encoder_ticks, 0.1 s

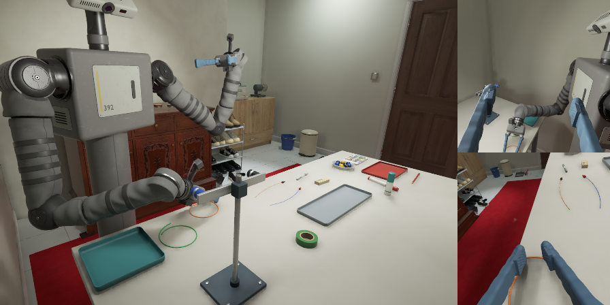R joints 9 10 -32 107 -144 82 -74, 403 110 34, 5 86 -51, 100 -7 -1, 26. L joints 25 38 44 125 -83 121 -59, 286 294 499, 11 -99 -7, -99 -10 -10, 124. Camera 879 -602 481, -47 83 -31, 86 50 2
2149,2161,1682,3269,406,2985,1203,26,2335,2485,2545,3468,1104,3424,1374,124

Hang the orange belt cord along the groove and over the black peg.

1988,2151,1719,3387,338,2916,1275,26,2335,2485,2545,3468,1104,3424,1374,124
